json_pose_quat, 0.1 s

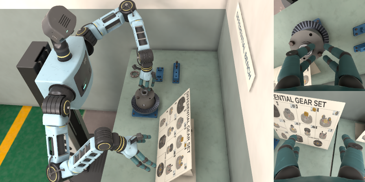R 469 -340 260, 69 19 -70, 27 -96 0, 112, tips 18 -66 131, 19 65 131, -19 65 132, -19 -66 131. L 410 127 153, 0 0 -100, 40 91 0, 20, tips 19 18 131, 19 -18 131, -19 -18 131, -19 18 131. Base. Camera 576 -836 1223, -16 64 -75, 99 14 -8
{"right": {"position": [0.469, -0.340, 0.260], "rotation": [0.052, -0.914, -0.124, -0.383], "gripper": 0.112, "thumb": [0.018, -0.066, 0.131], "index": [0.019, 0.065, 0.131], "middle": [-0.019, 0.065, 0.132], "ring": [-0.019, -0.066, 0.131]}, "left": {"position": [0.410, 0.127, 0.153], "rotation": [0.000, -0.207, -0.978, 0.001], "gripper": 0.020, "thumb": [0.019, 0.018, 0.131], "index": [0.019, -0.018, 0.131], "middle": [-0.019, -0.018, 0.131], "ring": [-0.019, 0.018, 0.131]}, "base": [0.000, 0.000, 0.000]}

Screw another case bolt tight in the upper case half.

{"right": {"gripper": 0.111}, "left": {"position": [0.408, 0.129, 0.145], "rotation": [0.002, -0.169, -0.986, 0.000], "gripper": 0.012, "thumb": [0.019, 0.013, 0.131], "index": [0.019, -0.014, 0.131], "middle": [-0.019, -0.013, 0.131], "ring": [-0.019, 0.013, 0.131]}}
